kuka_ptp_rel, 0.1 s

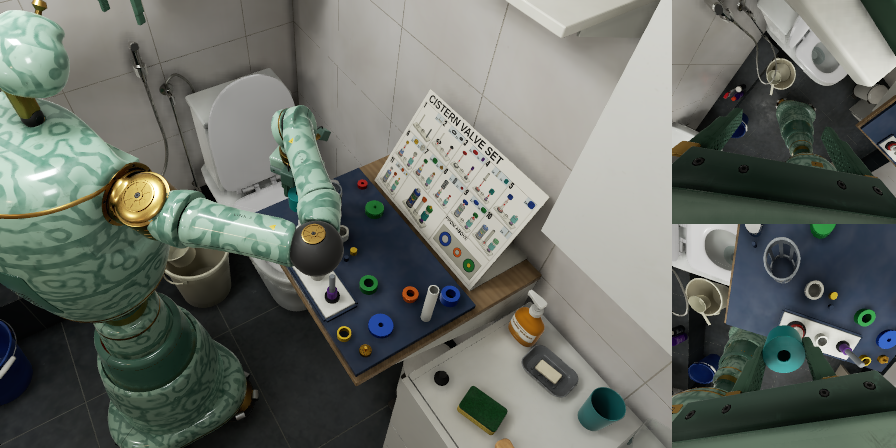R joints 114 84 -106 129 -122 111 7, 329 -362 198, 1 0 -100, 5 -100 0, 50. L joints 135 38 -113 84 162 -121 83, 478 246 392, 0 0 -100, 0 -100 0, 110. Torso joints 420. Base. Camera -319 -826 1115, 53 30 -79, 50 -87 1

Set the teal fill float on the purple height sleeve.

R: PTP_REL {A1 0.87, A2 3.67, A3 1.38, A4 0.38, A5 -2.03, A6 4.05, A7 -1.14}
R: GRIP(47.2)
